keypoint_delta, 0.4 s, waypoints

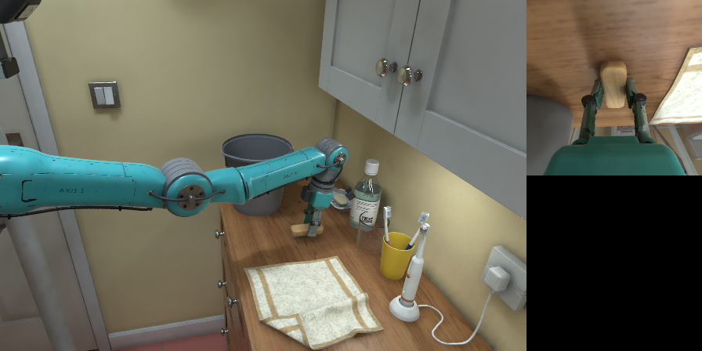R 145 601 851, -17 98 -4, 19 0 -98, 35. Camera 1493, 1 45 89, 100 -2 0

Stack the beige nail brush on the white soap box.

R495477498512502496508503515
